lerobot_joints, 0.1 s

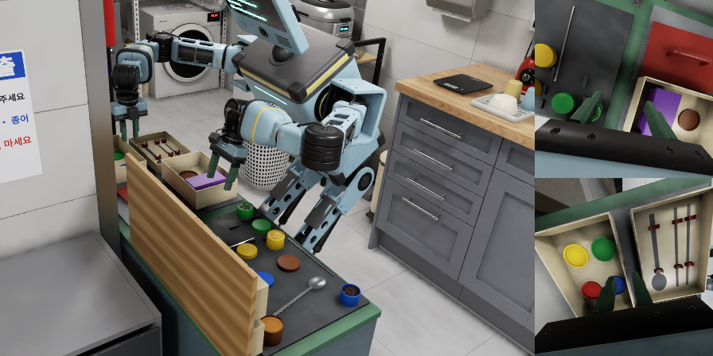R joints 129 47 -96 98 94 -88 -39, 544 -258 105, 0 0 -100, -100 1 0, 28. L joints 131 39 -95 130 76 -87 95, 446 136 113, 31 2 -95, 7 -100 0, 73. Torso joints 323. Base. Camera 1186 1276 903, -54 -68 -49, -80 59 8
{"right_j1.pos": 129.0, "right_j2.pos": 47.1, "right_j3.pos": -95.9, "right_j4.pos": 97.6, "right_j5.pos": 94.3, "right_j6.pos": -88.5, "right_j7.pos": -39.4, "right_grip.pos": 26, "left_j1.pos": 130.6, "left_j2.pos": 38.9, "left_j3.pos": -95.3, "left_j4.pos": 129.8, "left_j5.pos": 76.5, "left_j6.pos": -87.3, "left_j7.pos": 95.5, "left_grip.pos": 66, "t1.pos": 323.2, "forward.pos": 0.0, "left.pos": 0.0, "turn_left.pos": 0.0}

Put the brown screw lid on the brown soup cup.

{"right_j1.pos": 129.0, "right_j2.pos": 47.0, "right_j3.pos": -95.9, "right_j4.pos": 97.6, "right_j5.pos": 94.3, "right_j6.pos": -88.5, "right_j7.pos": -39.4, "right_grip.pos": 26, "left_j1.pos": 129.5, "left_j2.pos": 50.6, "left_j3.pos": -95.4, "left_j4.pos": 133.2, "left_j5.pos": 76.6, "left_j6.pos": -86.8, "left_j7.pos": 89.7, "left_grip.pos": 66, "t1.pos": 322.9, "forward.pos": 0.1, "left.pos": 0.0, "turn_left.pos": 0.0}
